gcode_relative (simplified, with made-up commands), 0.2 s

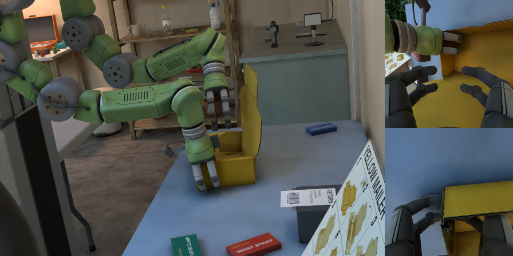R 485 -128 9, 13 8 -99, -19 98 5, 15, tips 18 -16 129, 18 15 130, -18 17 129, -18 -13 130. L 515 -37 140, 12 -60 -79, -13 78 -61, 41, tips 18 29 132, 18 -28 130, -18 -28 130, -18 30 131. Base. Camera 766 -1410 594, -22 93 -30, 97 19 -13

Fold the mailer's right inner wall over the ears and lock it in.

T1 G91 G1 X0.0 Y0.0 Z0.0 A0.0 B0.0 C0.0 S0.0
T1 M100 (thumb) 0.0 1.2 -0.6
T1 M100 (index) 0.0 -2.1 -1.0
T1 M100 (middle) 0.0 -1.9 -1.0
T1 M100 (ring) 0.0 1.8 -1.0
T2 G91 G1 X-10.6 Y31.4 Z-7.5 A7.6 B1.7 C0.8 S41.3
T2 M100 (thumb) 0.0 -1.4 -3.8
T2 M100 (index) 0.0 -2.3 0.6
T2 M100 (middle) 0.0 -2.4 1.0
T2 M100 (ring) 0.0 0.3 0.7
